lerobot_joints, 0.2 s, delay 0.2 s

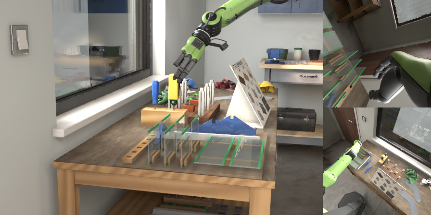R joints -47 87 41 21 66, 285 -842 269, -2 -57 -82, 100 -2 -1, 34, tips 15 22 124, 23 71 126, 6 71 125, -10 40 66. Torso joints 855. Base. Camera 1739 -732 451, -97 -11 -19, -12 99 0
{"j1.pos": -47.1, "j2.pos": 87.5, "j3.pos": 41.2, "j4.pos": 20.6, "j5.pos": 65.5, "grip.pos": 36, "thumb_x.pos": 15.1, "thumb_y.pos": 21.9, "thumb_z.pos": 123.9, "index_x.pos": 23.3, "index_y.pos": 71.4, "index_z.pos": 125.9, "middle_x.pos": 6.4, "middle_y.pos": 71.2, "middle_z.pos": 125.4, "ring_x.pos": -9.8, "ring_y.pos": 40.3, "ring_z.pos": 66.2, "t1.pos": 854.6, "forward.pos": 0.0, "left.pos": 0.0, "turn_left.pos": 0.0}

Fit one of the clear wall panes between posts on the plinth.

{"j1.pos": -47.1, "j2.pos": 87.4, "j3.pos": 41.1, "j4.pos": 20.8, "j5.pos": 65.4, "grip.pos": 36, "thumb_x.pos": 15.1, "thumb_y.pos": 21.9, "thumb_z.pos": 123.9, "index_x.pos": 23.5, "index_y.pos": 72.0, "index_z.pos": 125.8, "middle_x.pos": 6.4, "middle_y.pos": 70.7, "middle_z.pos": 125.5, "ring_x.pos": -9.8, "ring_y.pos": 40.2, "ring_z.pos": 66.6, "t1.pos": 854.6, "forward.pos": 123.5, "left.pos": -8.1, "turn_left.pos": -7.8}
